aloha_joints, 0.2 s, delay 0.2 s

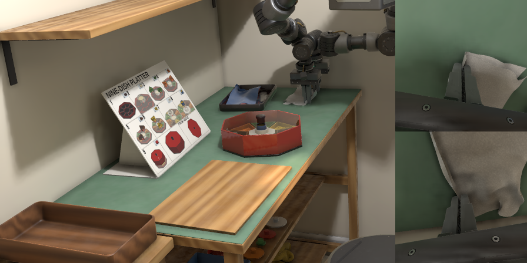R joints 7 7 -18 90 21 -95 67, 455 -256 15, 5 -12 -99, 94 34 0, 2. L joints 56 -11 -104 63 -60 -26 85, 398 -97 15, 4 -11 -99, 97 26 1, 2. Torso joints 907. Base. Camera -870 1877 695, 65 -69 -31, -74 -66 -10
[0.978, -0.197, -1.817, 1.099, -1.052, -0.461, 1.479, 0.02, 0.121, 0.123, -0.317, 1.579, 0.364, -1.652, 1.163, 0.02, 0.907, 0.000, 0.000, 0.000]

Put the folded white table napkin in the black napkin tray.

[1.013, -0.181, -1.835, 1.188, -1.068, -0.491, 1.554, 0.05, 0.105, 0.126, -0.307, 1.646, 0.372, -1.671, 1.161, 0.00, 0.907, 0.000, 0.000, 0.000]
